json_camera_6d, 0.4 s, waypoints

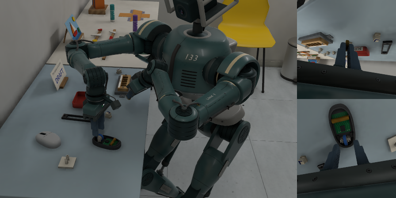R -177 107 1261, -2 85 52, -35 48 -80, 33. L -71 -17 1428, -50 42 76, -67 36 -64, 6. Base. Camera 1585, 3 -86 -52
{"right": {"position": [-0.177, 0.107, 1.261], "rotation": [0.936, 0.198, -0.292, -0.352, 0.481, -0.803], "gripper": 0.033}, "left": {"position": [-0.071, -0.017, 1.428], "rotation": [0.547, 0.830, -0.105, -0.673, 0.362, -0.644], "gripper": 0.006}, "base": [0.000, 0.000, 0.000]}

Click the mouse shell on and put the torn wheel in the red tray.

{"right": {"position": [-0.332, 0.098, 1.252], "rotation": [0.839, 0.253, -0.481, -0.544, 0.423, -0.725], "gripper": 0.076}, "left": {"position": [-0.071, -0.017, 1.428], "rotation": [0.548, 0.830, -0.105, -0.673, 0.363, -0.644], "gripper": 0.000}, "base": [0.000, 0.000, 0.000]}
